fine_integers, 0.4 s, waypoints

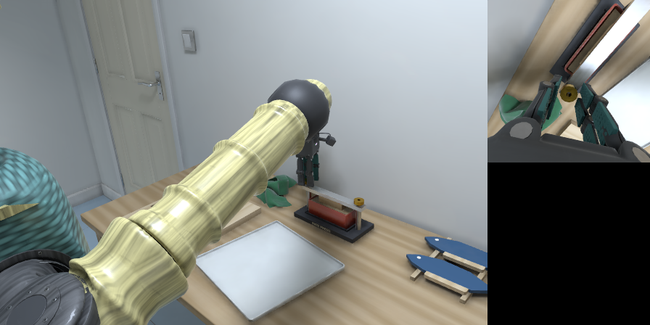R 955 71 130, 0 -1 -100, -96 -28 0, 36. Base. Camera -14 -638 730, 64 66 -41, 69 -72 -9
95480,7108,13049,25046,-18838,63,3625,0,0,0

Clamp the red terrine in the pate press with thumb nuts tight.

95501,7067,13114,28092,-13880,2,2027,20,1,0
